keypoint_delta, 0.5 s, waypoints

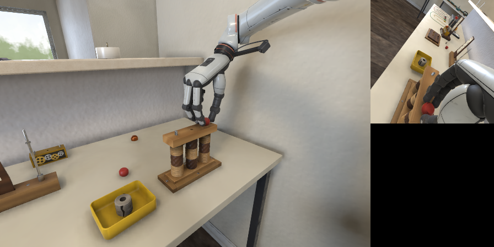R 61 182 526, 0 100 0, -86 0 -50, 23, tips 21 41 177, 34 85 179, 9 86 178, -14 57 94, -30 56 84. Base. Camera 360, 0 36 93, 100 1 0

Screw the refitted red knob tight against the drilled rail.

R500500500488501474514501525t503529491i497489495m499489494r500500493l501501493 B500500500
